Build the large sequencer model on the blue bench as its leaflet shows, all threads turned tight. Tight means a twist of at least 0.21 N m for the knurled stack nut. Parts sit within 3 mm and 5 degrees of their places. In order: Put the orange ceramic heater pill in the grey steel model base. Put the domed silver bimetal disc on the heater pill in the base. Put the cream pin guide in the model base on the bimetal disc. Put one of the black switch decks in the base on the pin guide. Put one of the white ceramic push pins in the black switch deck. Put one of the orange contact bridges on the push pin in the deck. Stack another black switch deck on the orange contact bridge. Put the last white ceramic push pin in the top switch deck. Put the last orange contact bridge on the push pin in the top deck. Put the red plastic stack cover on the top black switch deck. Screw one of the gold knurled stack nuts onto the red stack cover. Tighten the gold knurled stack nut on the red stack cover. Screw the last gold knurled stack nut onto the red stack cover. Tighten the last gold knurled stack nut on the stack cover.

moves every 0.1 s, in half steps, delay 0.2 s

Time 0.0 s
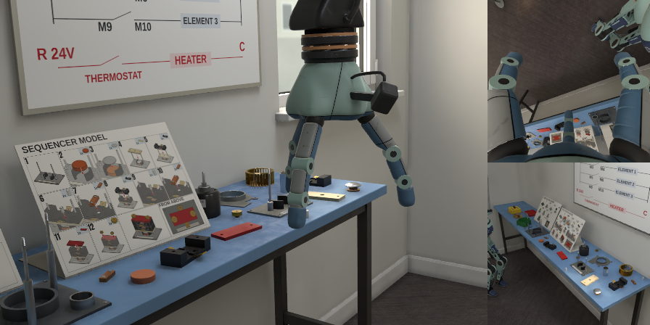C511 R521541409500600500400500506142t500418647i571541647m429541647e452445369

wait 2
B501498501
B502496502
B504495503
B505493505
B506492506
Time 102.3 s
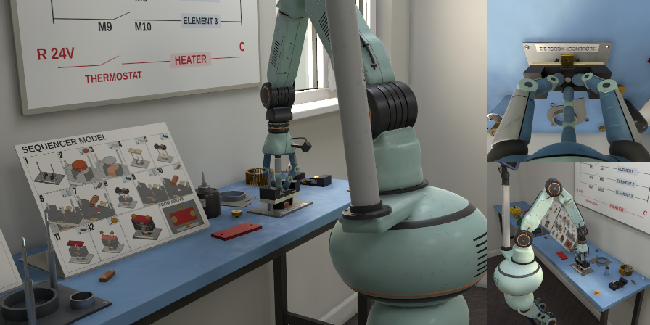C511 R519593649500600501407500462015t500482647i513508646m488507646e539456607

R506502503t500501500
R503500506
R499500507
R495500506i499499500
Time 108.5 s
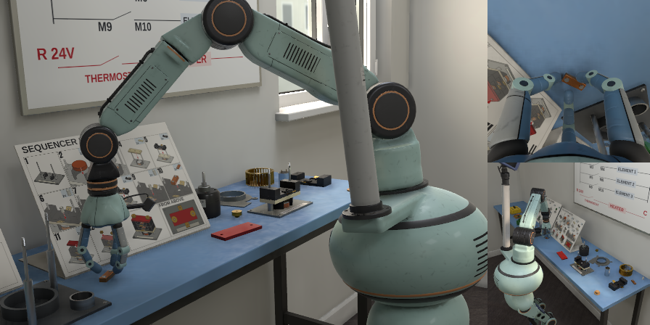C511 R426605534500600500481500402029t500478646i520511647m480511647e489486552

R500510500
R500510500
R500500500
Ri500501500
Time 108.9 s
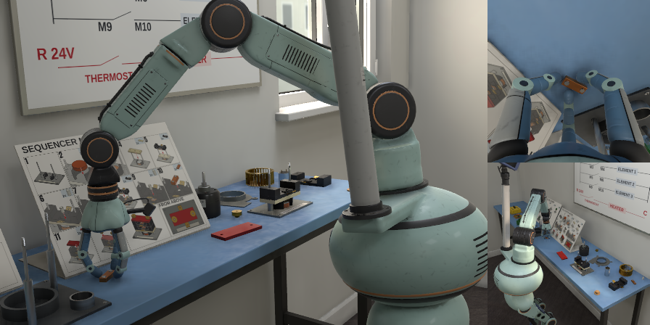C511 R426607533500600500481500402029t500478646i520511647m480511647e489487552

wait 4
R500504500t500502500i498499500m502499500
R500508500t500505500i496497500m505498500
hold
Rt500505500i496498500m504498500
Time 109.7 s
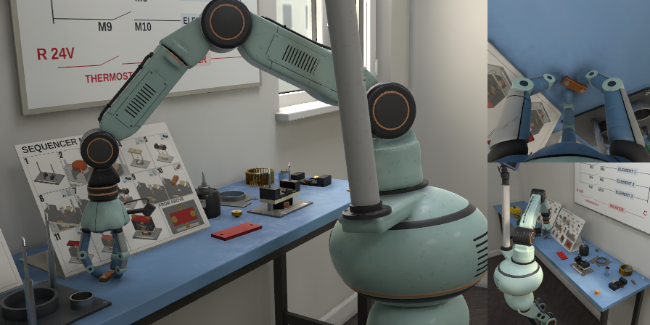C511 R426607533500600500481500402027t500479646i519511647m481511647e489487552

Rt500504500i496498500m504498500
Rt500504500i496498500m504497500
Rt500501500i499500500m500499500
Rt500506497i492496496m508495496
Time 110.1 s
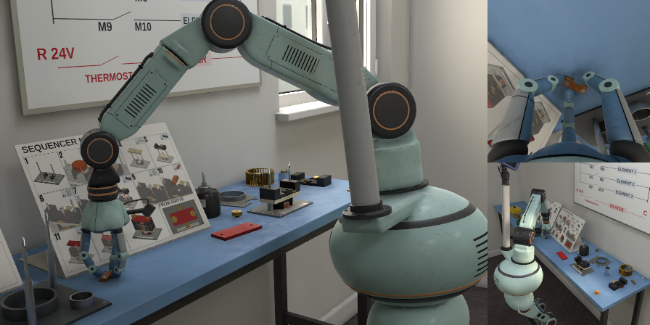C511 R426607533500600500481500402017t500484647i515509647m485509647e489487552

Rt500512494i485492491m515491491
Rt500515491i480489487m520489487
Rt500514492i481489488m519490488
R501502499t500513493
R500498500t500512494i482490489m518491489
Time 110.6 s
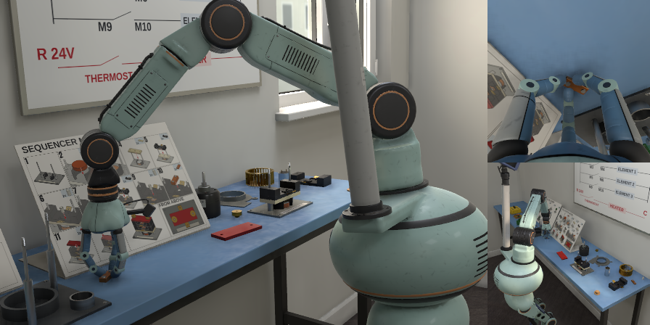C511 R426607533500600500481500402012t500487645i513507645m487507645e489487552

R500492500
R500486500
R500482500
R503476503
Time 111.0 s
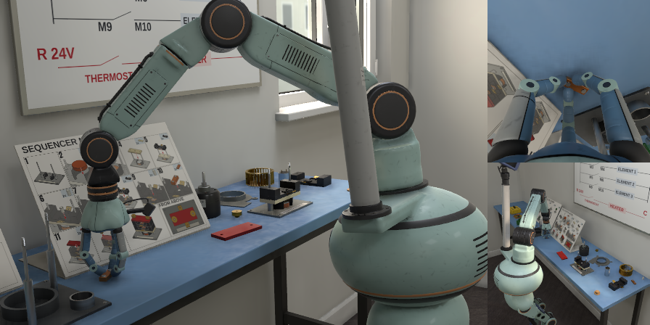C511 R426606533500600500481500402012t500487645i513507645m487507645e489486552

R518472519500506500500
R535470541500512500500
R553468564501520499500
R566468579501526499500m519492489
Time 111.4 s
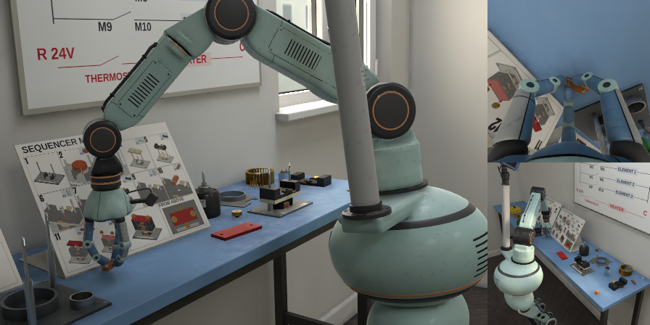C511 R430600538500600500477500403012t500487645i513507645m487507645e493480555

R572470584503530500500
R576470588504536498500
R575472587503538497500
R576472588503542497500
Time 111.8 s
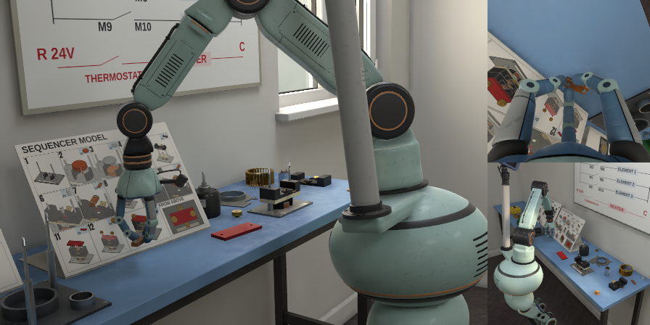C511 R445594556500600501455501410012t500487645i514507645m487507645e503467565

R576472588503544497500
R576472588501546496500i481492489
R573474588501546496500
R575474590503548497500
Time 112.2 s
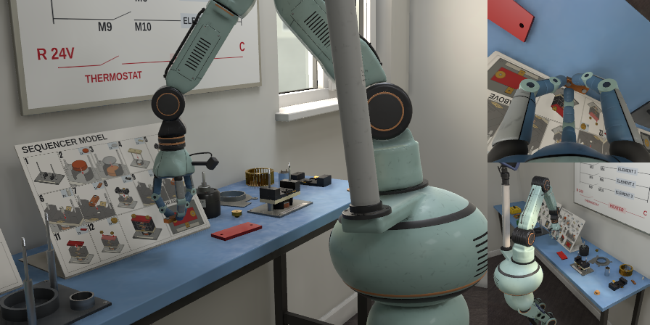C511 R461587575502600502429502430012t500487645i514507645m487507645e516458574

R573474588503550497500
R575472590503550494500
R576474588503550494500
R575474590501552496500
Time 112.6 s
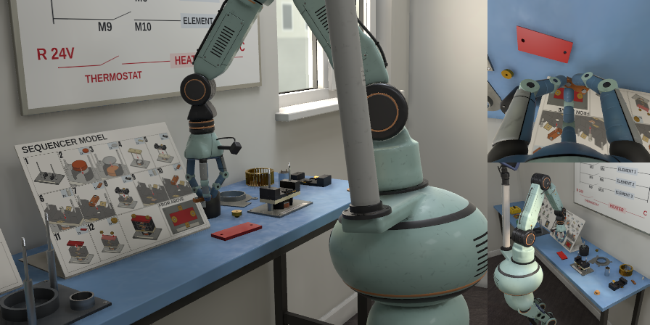C511 R478582595504600501409505460012t500488645i513507645m487507645e528451580

R575472590501550496500
R575472590501548496500
R573474588501548496500i480492489m519492489
R575474590501548496500
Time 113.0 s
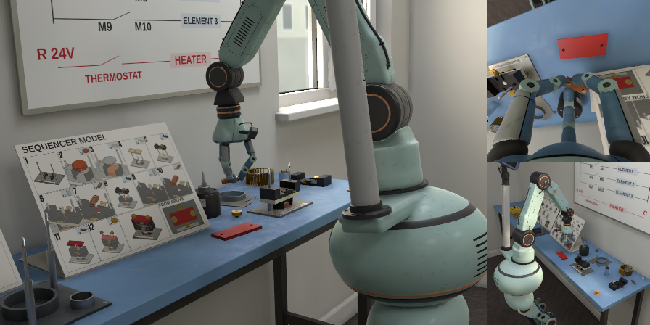C511 R494576614507600499400507497012t500488645i513507645m487507645e539448584

R576472591501544496500
R575474593501544496500
R570480586501538496500
R565492580501534496500
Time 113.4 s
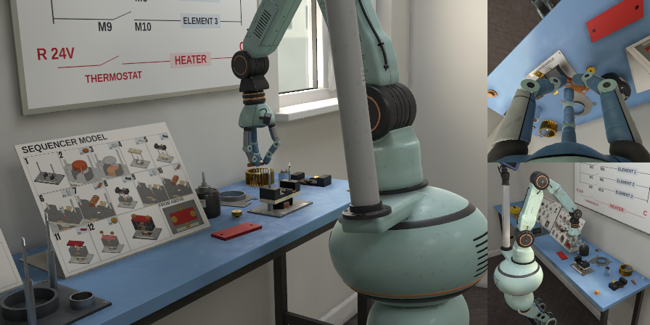C511 R511570633508600496405509531012t500488645i513507645m487508645e545447588

R551520562501528496500
R535552544500524497500
R516574526500522497500
R506584511501520499500i479492488m520492489
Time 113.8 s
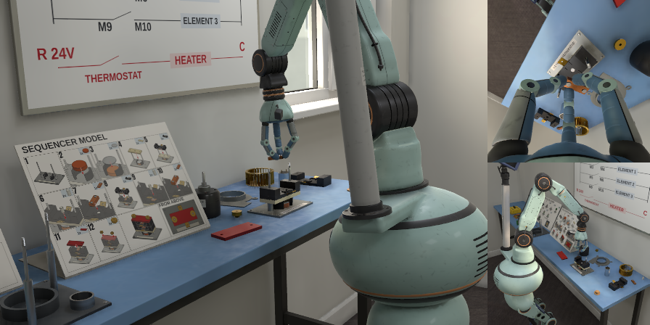C511 R522574647509599494414511551012t500488645i513507645m487508645e545450596

R501574501501514499500
R500550500501508499500
R500526500
R500508500501502501500
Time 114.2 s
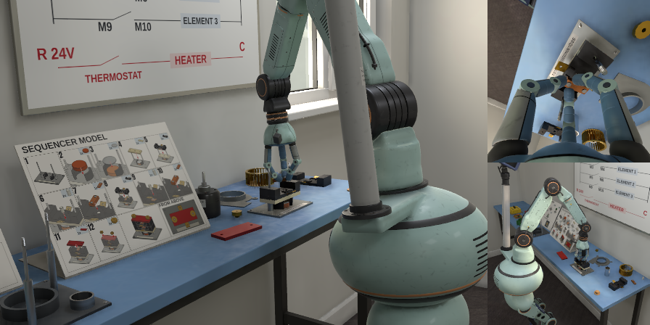C511 R523589648509599493421512560012t500488645i513508645m487508646e539456607

hold
hold
R500500500t500510495i479492488
R500504497
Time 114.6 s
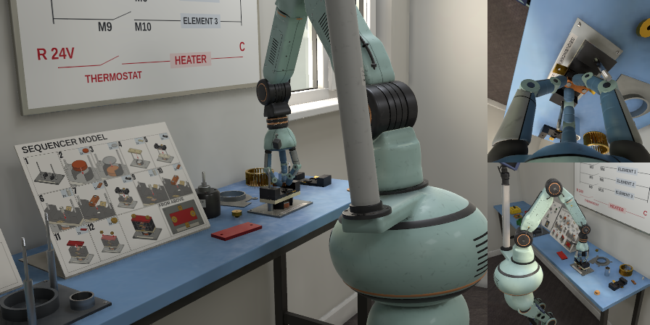C511 R523590648509599493421511561012t500488645i513508645m487508646e539457607

R500508494
hold
R499504499
R499502499
R499502499
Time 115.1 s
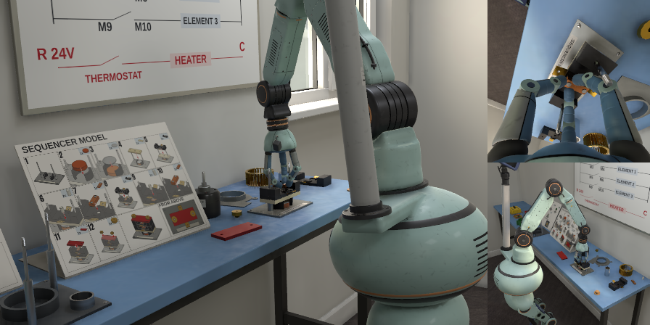C511 R523592647509599494421511561012t500488645i513508645m487508646e539457608

R501502501
R503502503i478493488m521492488
R501502501
R496502499
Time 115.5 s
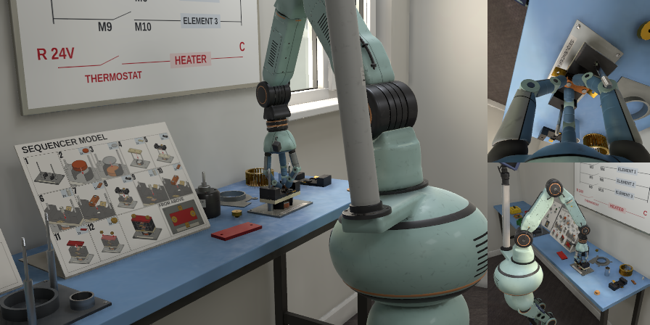C511 R523592647509599493421511560012t500488645i513508645m487508646e539457608

R497504500
R499506501
R499504501
R497502500t500509495i478492487m521492487
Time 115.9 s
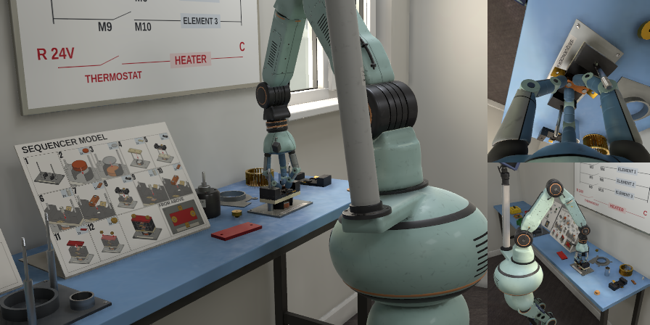C511 R522593647509599493421511561012t500488645i513508646m487508646e538458609

R500502500
R503502503
R501502501
R499502499
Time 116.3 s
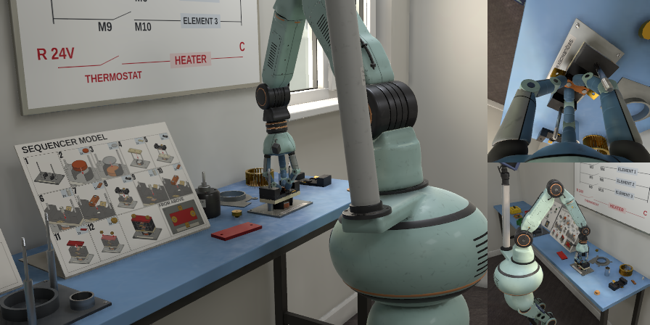C511 R522594648509599494421511561012t500488645i513508645m487508645e538458609

hold
R500502500
hold
Rt500508496m521493488
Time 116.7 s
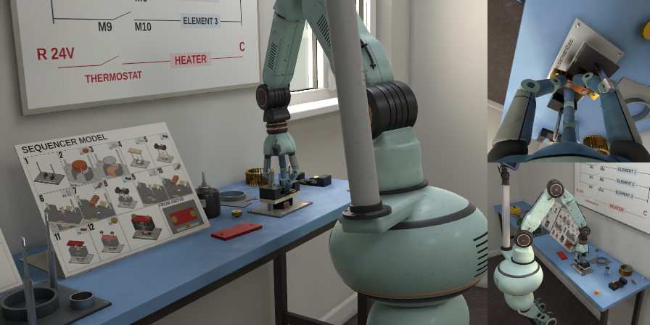C511 R522594648509599494421511561012t500488645i513508645m487508645e538458609

hold
hold
Rt500504498i488496495m511496495
Rt500501500i499500500m501500500
Rt500498500i502501500m498501500
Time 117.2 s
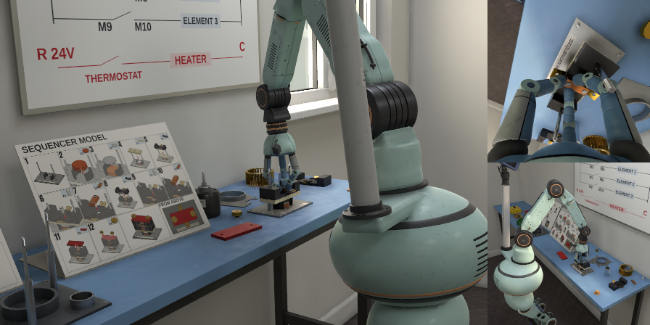C511 R522594648509599494421511561013t500487645i513508645m487508645e538458609

hold
hold
Ri501501500m499501500
hold
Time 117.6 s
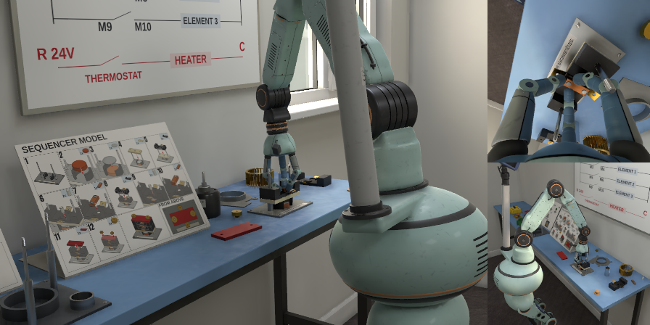C511 R522594648509599494421511561016t500486645i514509646m486509646e538458609

Ri502501500
R499498501
R499494501i502501500m498501500
R500488500
R500486500i501501500
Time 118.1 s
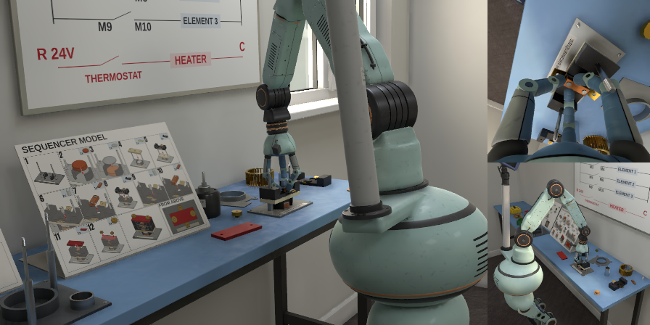C511 R522594648509599493421511561017t500486645i515509645m485509646e538458609

R500488500t500497500
Rt500496501i500500501m499500501
Rt500496501i500500501
Ri500500501
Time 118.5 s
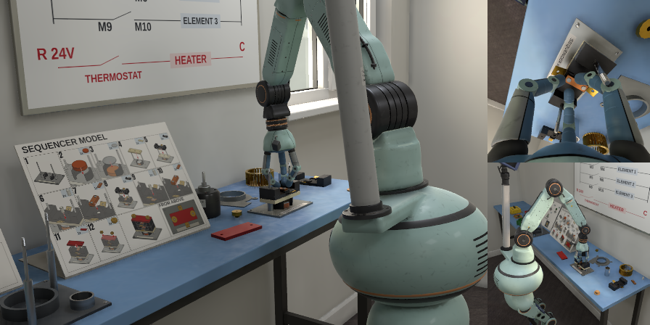C511 R522591648509599494421511561020t500484645i517510645m484510646e539457607

hold
R501488499t500487501i511506500m489506500
R501468499501500501500t500475501i521512500m479512500
R501446499504500507500
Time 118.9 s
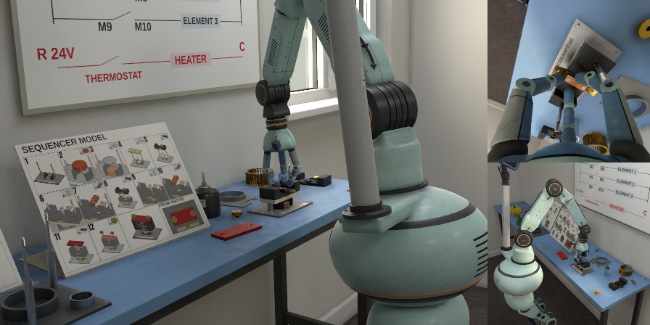C511 R522590648509599493421511560028t500478646i519511647m481511647e539457607

R501432499509500514500
R506432505510500512500
R513444521
R523466546501498501500
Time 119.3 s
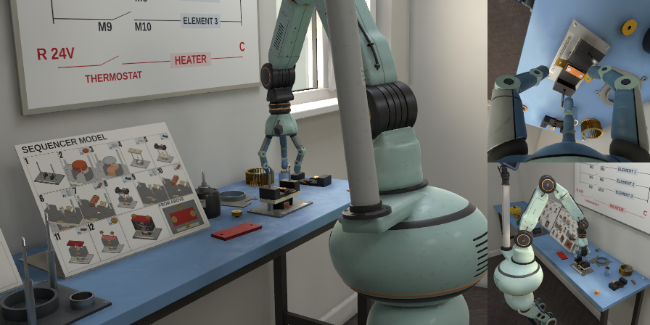C511 R523577648501600499421501561070t500456647i537522647m463522647e546449596

R536490572
R545510589
R551522598
R552532599500498500500
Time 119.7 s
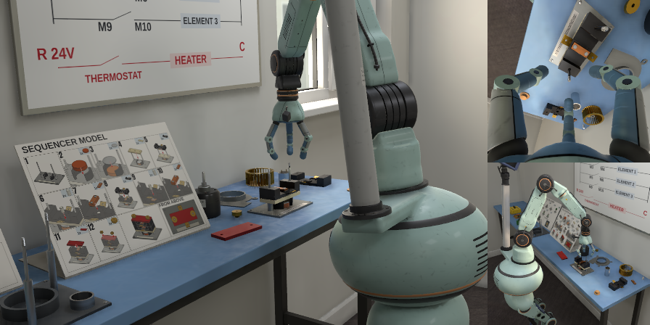C511 R529573662500600500420500560071t500456647i538522647m462522647e548451602

R551538598
R551540598
R551542598503498500500
R550542596
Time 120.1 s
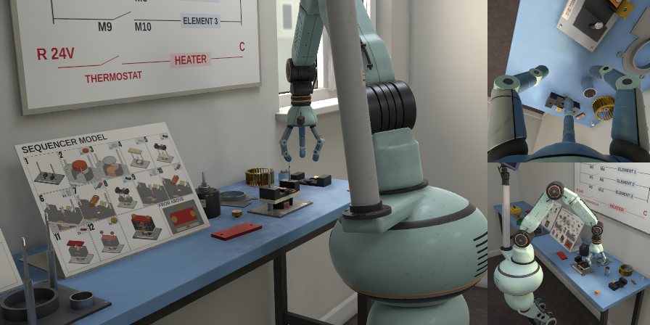C511 R541581684500600499420501559071t500456647i538522647m462522647e551461619

R550544596501498499500
R548544592
R545544586
R536538570
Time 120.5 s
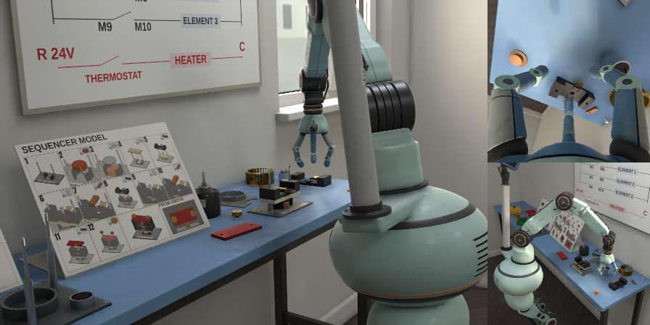C511 R552590705500600498419501558071t500456647i538522647m462522647e555476635

R526536552
R515526531
R505512513
R500502503503498500500
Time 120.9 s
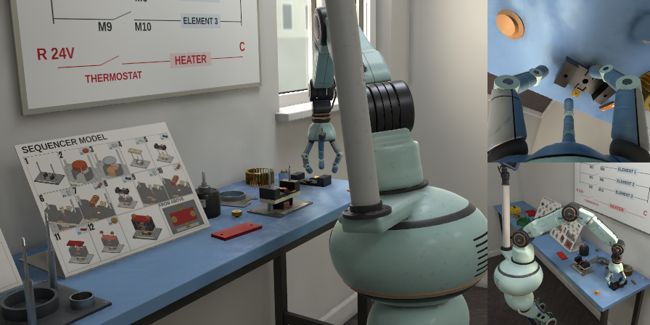C511 R558598716500600499419501558071t500456647i538522647m462522647e559487644

hold
hold
R499502499
R497504494
R497506492
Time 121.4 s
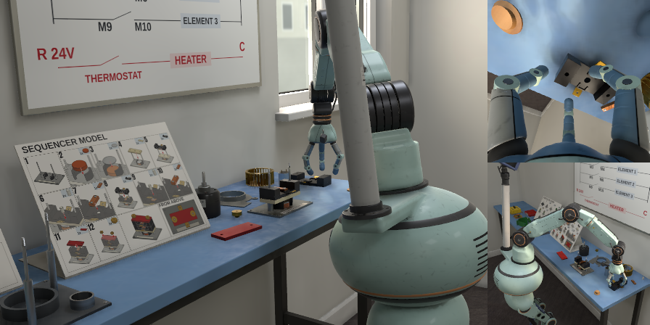C511 R558598717500600500418500558071t500456647i538522647m462522647e559487644

R498508493
R498510496
R499510499
R500510500
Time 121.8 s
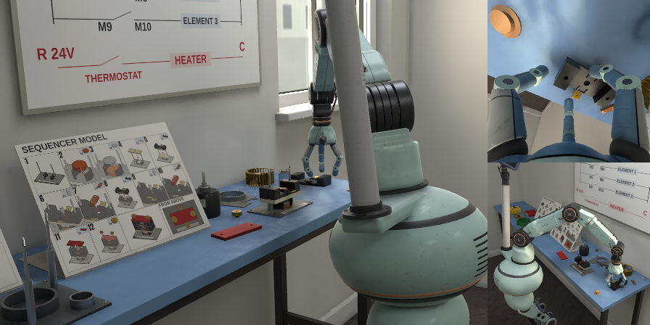C511 R557599715500600500418500558071t500456647i538522647m462522647e558487644

R500512500
R500512500
R500512500
R500510500
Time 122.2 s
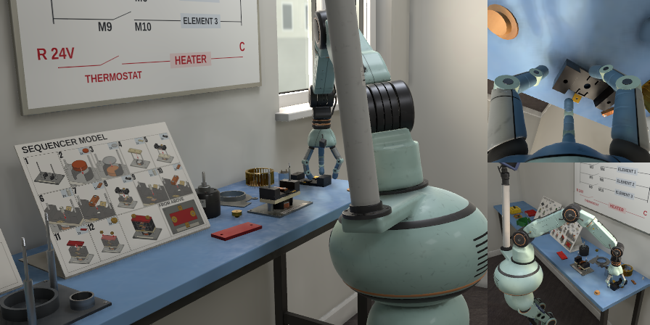C511 R557602715500600500418500557071t500456647i538522647m462522647e558488644

R500510500
R500510500
R500512500
R500512500
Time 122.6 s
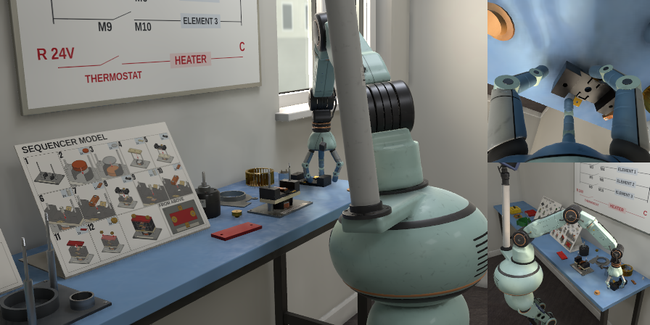C511 R557604715500600500418500558071t500456647i538522647m462522647e558490645

R501512501
R501510501
R500510500
R499508499
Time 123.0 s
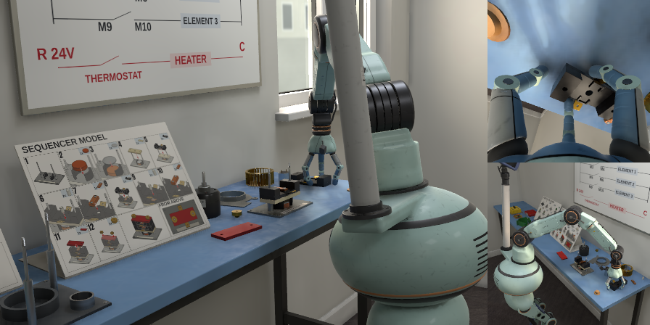C511 R557607715500600500418500557071t500456647i538522647m462522647e558491646

R500500500
hold
R500500500
hold
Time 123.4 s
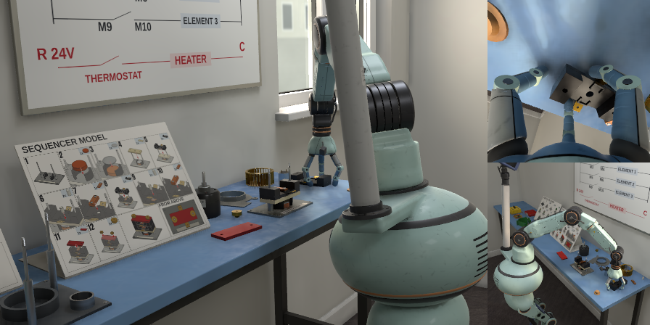C511 R557607715500600500418500558071t500456647i538522646m462522646e558491646

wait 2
R500502500t500506500i496497500m504498500
R500504500
Rt500506499m504498500
Rt500506499i496498500m504498500
R501504499t500505500i496498500m504498500
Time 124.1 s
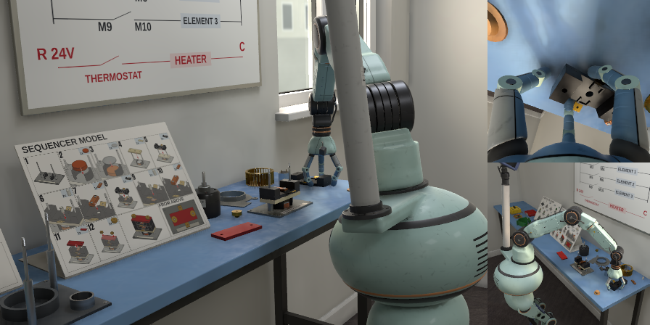C511 R557607715500600500418500557064t500462647i536520646m465520646e558491646

Rt500504500i496498500m504498500
Rt500504500i496498500m504497500
Rt500505500i496498500m500500501
Ri501500500m499500500
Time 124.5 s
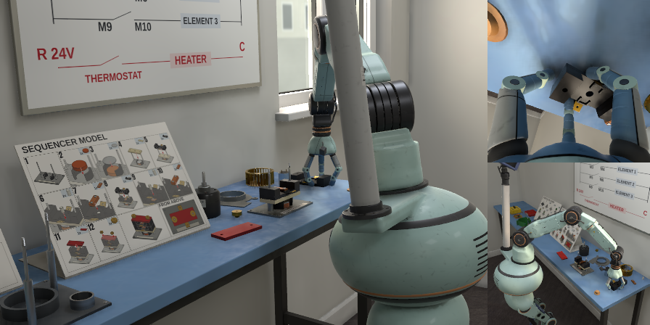C511 R557607715500600500418500557056t500468646i533519646m467519647e558491646

Rt500504500i501500500
Rt500504500
Rt500504500
Rt500502500
Rt500505498i492495498m508495498
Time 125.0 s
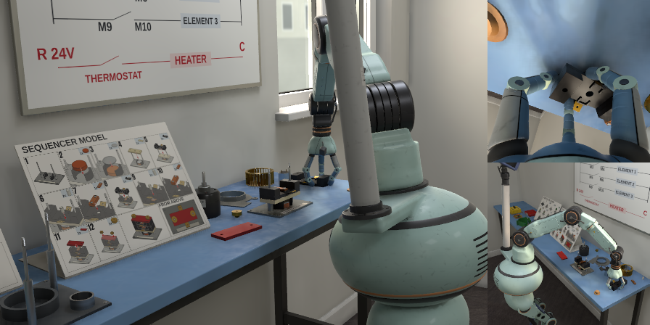C511 R557607715500600500418500558052t500474646i533519646m467519646e558491646

Rt500511495i484490495m517491495
Rt500515493i478487492m522488492
Rt500514494i479489493
R500500500m520490493
R500496500
R500492500
R500486500
R500480500
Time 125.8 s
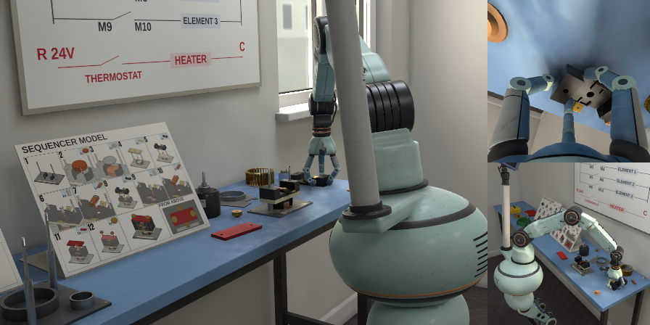C511 R557607715500600500418500558047t500476645i531517646m469517646e558491646

R500472500
R500454500500490500500
R500436497500480500500
R491422483501466501500
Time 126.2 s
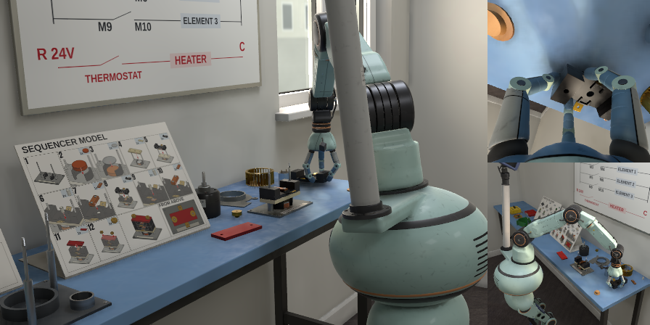C511 R557602715500600500418500557047t500477645i531517646m469517646e558487644

R482414467501454501500
R472426449500448500500
R464444436499444501500i479491493
R460460429499442501500
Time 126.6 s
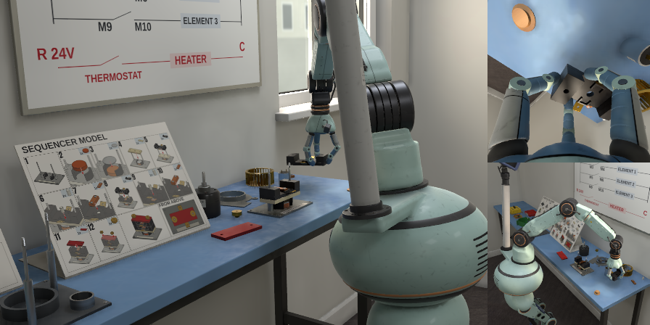C511 R554585710500600501405500531047t500477645i531518646m469517646e557474634

R460470429499444501500
R461474428499444501500
R461476428499444501500m521491493
R461478428499444501500
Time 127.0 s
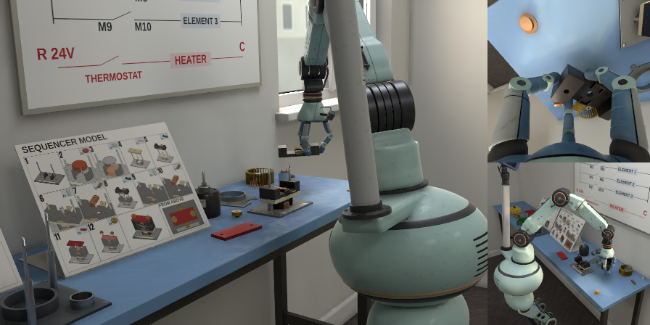C511 R546577695499600501401499489047t500477645i531518646m469517646e553462622

R460478426499444501500
R455480419497444500500
R452482417497446500500
R452490417499452501500
